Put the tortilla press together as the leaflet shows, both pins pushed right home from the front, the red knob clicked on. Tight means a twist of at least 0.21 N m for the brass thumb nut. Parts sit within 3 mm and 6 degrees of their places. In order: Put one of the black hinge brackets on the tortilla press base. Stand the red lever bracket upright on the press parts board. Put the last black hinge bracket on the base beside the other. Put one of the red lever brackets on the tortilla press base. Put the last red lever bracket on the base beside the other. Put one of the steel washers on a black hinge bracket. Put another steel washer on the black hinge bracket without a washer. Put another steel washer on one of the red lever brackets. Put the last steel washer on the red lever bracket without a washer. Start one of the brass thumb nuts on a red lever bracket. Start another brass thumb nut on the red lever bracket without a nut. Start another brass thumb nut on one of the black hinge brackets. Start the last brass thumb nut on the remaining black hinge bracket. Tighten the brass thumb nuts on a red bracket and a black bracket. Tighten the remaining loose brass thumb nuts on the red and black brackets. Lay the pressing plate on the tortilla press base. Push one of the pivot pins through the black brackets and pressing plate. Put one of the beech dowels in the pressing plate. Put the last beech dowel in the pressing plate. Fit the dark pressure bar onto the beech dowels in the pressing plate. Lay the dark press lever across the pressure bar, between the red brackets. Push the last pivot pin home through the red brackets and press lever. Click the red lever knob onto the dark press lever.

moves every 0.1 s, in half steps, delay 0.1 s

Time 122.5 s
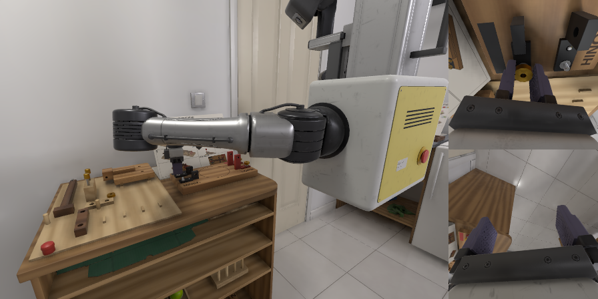C514 R628529516500600500591500459094e701509491 L449580455500600500522500402025e447521375

L500502500500616500500e501496502
L500502500500618500500
L500502500500618500500
L500502500500618500500
L500502500500618500500e500502500
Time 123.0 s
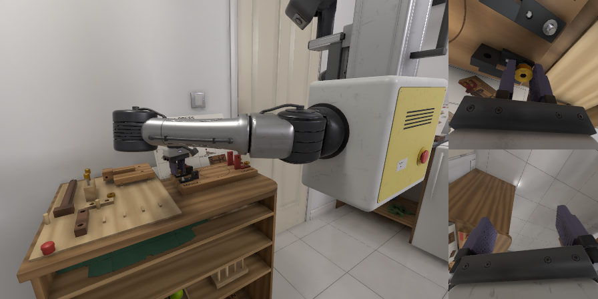C514 R628529516500600500591500459094e701509492 L449580455500600500424500435025e447521375

L500502500500616500500
L500502500500616500500e500500500
L500502500500616500500
L500502500500616500500e501498502
L500502500500616500500
